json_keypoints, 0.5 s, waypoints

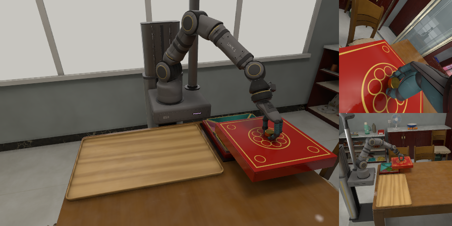R 530 251 914, 1 0 -100, 100 8 1, 17, tips 13 23 104, 21 53 105, 6 52 105. Base. Camera 1038 -177 1324, -87 15 -48, 19 98 -4
{"arm": {"points": [529.4, 250.7, 1033.8, 511.8, 249.3, 913.7, 548.7, 252.3, 914.0], "thumb": [12.9, 22.7, 104.2], "index": [20.6, 53.0, 105.2], "middle": [5.9, 51.7, 105.0]}, "base": [0.0, 0.0, 0.000]}

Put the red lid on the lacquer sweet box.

{"arm": {"points": [384.4, 250.0, 1025.0, 373.3, 248.8, 905.0, 395.4, 250.6, 905.0], "thumb": [14.7, 41.1, 98.9], "index": [18.3, 43.6, 102.6], "middle": [5.3, 43.9, 101.6]}, "base": [-0.1, -0.1, 0.000]}
